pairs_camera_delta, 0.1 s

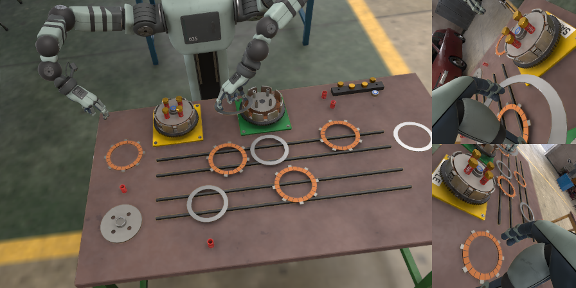R -421 -110 1287, 9 62 78, 91 28 -32, 74, tips 13 -4 104, 20 83 105, 5 83 105, -8 33 55. L 60 -146 1275, 13 70 70, 93 -34 17, 81, tips 11 7 104, 19 -88 104, 3 -87 105, -8 -34 56. Base. Camera 1052, -9 -62 -78

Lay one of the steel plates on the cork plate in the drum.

R: position x=+0 y=+0 z=+0 thumb thumb_x=+0 thumb_y=+0 thumb_z=+0 index index_x=+0 index_y=+0 index_z=+0 middle middle_x=+0 middle_y=+0 middle_z=+0 ring ring_x=+0 ring_y=+0 ring_z=+1 | L: position x=+45 y=-24 z=+18 rotation rx=+1.0 ry=+3.4 rz=+4.2 thumb thumb_x=+1 thumb_y=+19 thumb_z=-9 index index_x=+1 index_y=-8 index_z=-3 middle middle_x=-1 middle_y=-12 middle_z=-3 ring ring_x=+0 ring_y=+0 ring_z=-1 | base forward=+0 left=+0 turn_left=+0.0
